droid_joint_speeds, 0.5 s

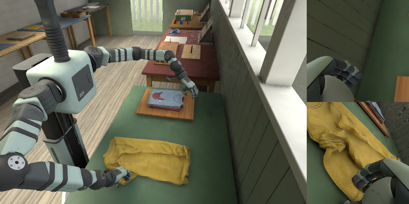R joints 95 69 33 116 5 -5 -124, 350 -225 814, 4 8 -100, 38 92 9, 33, tips 13 16 104, 18 62 105, 3 62 105, -11 63 102. L joints 69 58 115 76 50 0 -116, 612 325 963, 18 0 -98, -80 58 -15, 44, tips 13 -11 104, 18 -68 105, 3 -68 105, -10 -68 102. Torso joints 786. Base. Camera 621 -679 1610, -19 80 -58, 98 22 -2

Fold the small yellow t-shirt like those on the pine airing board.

[0.00, 0.00, 0.00, 0.00, 0.00, 0.00, 0.00, 0.87, 0.000, 0.010, 0.000, 0.000, -0.014, 0.000, 0.000, -0.016, 0.000, 0.000, -0.016, 0.000, 0.00, 0.00, 0.00, 0.00, 0.00, 0.00, 0.00, 0.45, 0.000, 0.000, 0.000, 0.000, 0.000, 0.000, 0.000, 0.000, 0.000, 0.000, 0.000, 0.000, 0.000, 0.000, 0.000, 0.000]
